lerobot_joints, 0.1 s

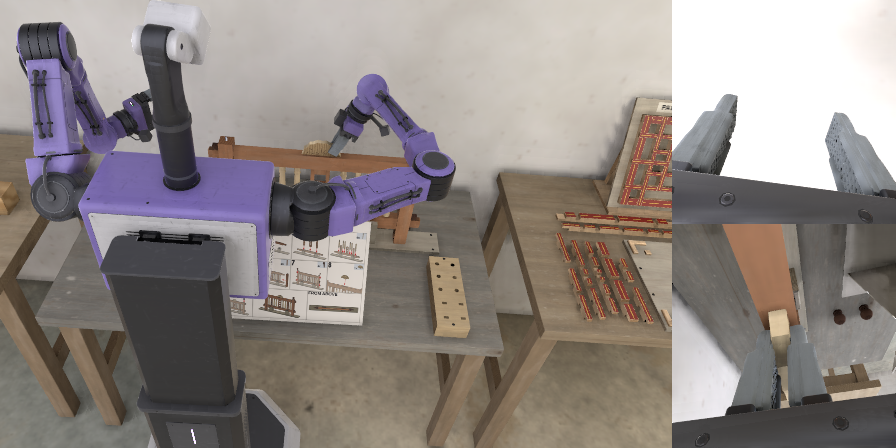R joints 93 69 90 95 -36 -98 -33, 514 -294 358, 0 42 -91, -100 1 1, 13. L joints 145 9 -7 125 -86 102 62, 546 161 462, 71 -68 14, 23 3 -97, 74. Torso joints 828. Base. Camera -744 -264 1276, 72 -3 -69, 2 -100 7
{"right_j1.pos": 92.9, "right_j2.pos": 68.8, "right_j3.pos": 90.3, "right_j4.pos": 95.4, "right_j5.pos": -36.1, "right_j6.pos": -98.3, "right_j7.pos": -33.4, "right_grip.pos": 14, "left_j1.pos": 144.6, "left_j2.pos": 8.6, "left_j3.pos": -7.0, "left_j4.pos": 124.7, "left_j5.pos": -86.5, "left_j6.pos": 102.4, "left_j7.pos": 61.7, "left_grip.pos": 78, "t1.pos": 827.6, "forward.pos": 0.0, "left.pos": 0.0, "turn_left.pos": 0.0}

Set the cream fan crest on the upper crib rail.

{"right_j1.pos": 93.0, "right_j2.pos": 68.8, "right_j3.pos": 90.2, "right_j4.pos": 95.4, "right_j5.pos": -36.2, "right_j6.pos": -98.2, "right_j7.pos": -33.5, "right_grip.pos": 0, "left_j1.pos": 144.6, "left_j2.pos": 8.6, "left_j3.pos": -7.0, "left_j4.pos": 124.7, "left_j5.pos": -86.5, "left_j6.pos": 102.4, "left_j7.pos": 61.7, "left_grip.pos": 78, "t1.pos": 827.5, "forward.pos": 0.0, "left.pos": 0.0, "turn_left.pos": 0.0}
